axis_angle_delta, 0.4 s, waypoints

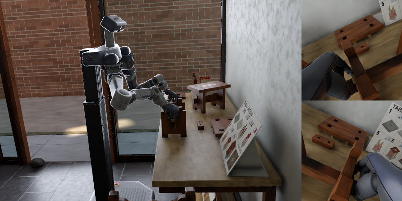R 431 -144 932, 0 28 -96, 100 0 0, 6, tips 14 32 124, 15 63 125, 6 45 63, -10 43 56, -22 42 51. L 429 89 931, -1 -30 -95, -100 -1 2, 7, tips 16 -31 124, 15 -61 126, 7 -45 63, -10 -43 56, -22 -42 51. Base. Camera 506 -1901 1565, -12 95 -28, 99 10 -6

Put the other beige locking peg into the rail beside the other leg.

right position: 0.0 0.0 -0.2; rotation: -0.53 -0.28 -0.80 0.1; gripper: 0.6; thumb: 0.0 -0.1 0.0; index: 0.0 0.0 0.0; middle: 0.0 0.0 0.0; ring: 0.0 0.0 0.0; little: 0.0 0.0 0.0
left position: 0.0 -0.1 -0.1; gripper: 0.0; thumb: 0.0 0.1 0.0; index: 0.0 0.0 0.0; middle: 0.0 0.0 0.0; ring: 0.0 0.0 0.0; little: 0.1 0.1 0.1
base: 0.0 0.0 0.0
